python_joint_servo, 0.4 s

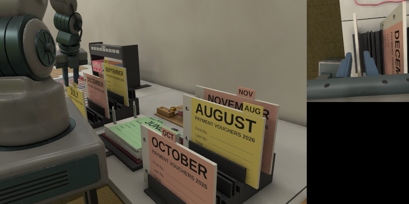R joints -58 22 8 129 28 14 121, 207 415 169, -4 32 -95, 99 14 0, 24. Torso joints 559. Base. Camera 73 -509 364, 43 85 -31, 88 -47 -5
arm.servo_j([-1.015, 0.383, 0.145, 2.258, 0.497, 0.252, 2.109])
arm.gripper.move(0.024)
torso.move(0.559)
base.move(0.000, 0.000, 0.000)

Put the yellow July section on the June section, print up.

arm.servo_j([-0.960, 0.452, 0.206, 2.271, 0.532, 0.171, 2.053])
